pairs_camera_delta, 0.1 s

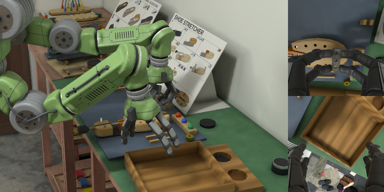R 16 125 1312, 19 85 50, 82 14 -56, 126, tips 18 -74 147, 18 74 147, -18 74 147, -18 -74 147. L 47 29 1665, -3 90 43, 92 -14 36, 13, tips 18 16 129, 18 -14 129, -18 -15 130, -18 14 130. Base. Camera 816, 2 -90 -43

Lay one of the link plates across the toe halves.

R: position x=+0 y=+0 z=+0 | L: position x=+7 y=+13 z=-6 rotation rx=-0.2 ry=+0.2 rz=-0.3 grip=-13 thumb thumb_x=+0 thumb_y=-2 thumb_z=-1 index index_x=+0 index_y=+4 index_z=-2 middle middle_x=+0 middle_y=+5 middle_z=-2 ring ring_x=+0 ring_y=-6 ring_z=-3 | base forward=+0 left=+0 turn_left=+0.0
